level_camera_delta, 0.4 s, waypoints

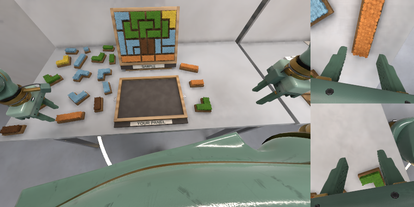R 405 338 223, -1 100 1, -19 0 -98, 50. L -444 411 179, 0 100 0, 19 0 -98, 50. Base. Head -14 61. Camera 478, 0 88 48, 100 0 0

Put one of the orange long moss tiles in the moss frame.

R465514532501425501500 L503509499500500500501 B500500500
